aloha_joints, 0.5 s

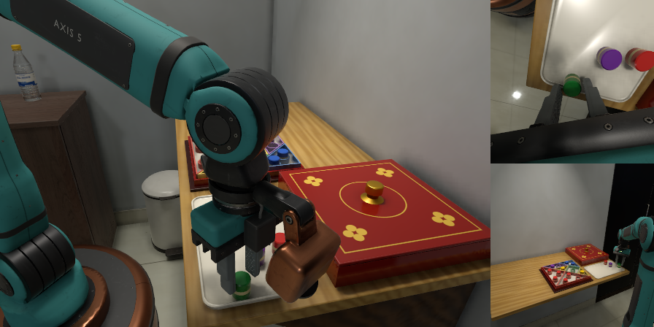R joints 31 -3 116 0 67 22, 521 -278 40, 0 0 -100, 80 60 0, 33. Camera 499 -579 366, 8 88 -46, 100 -10 0
[0.543, -0.056, 2.024, 0.000, 1.173, 0.388, 0.30]

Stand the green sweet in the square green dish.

[0.542, -0.058, 2.018, 0.000, 1.183, 0.388, 0.21]
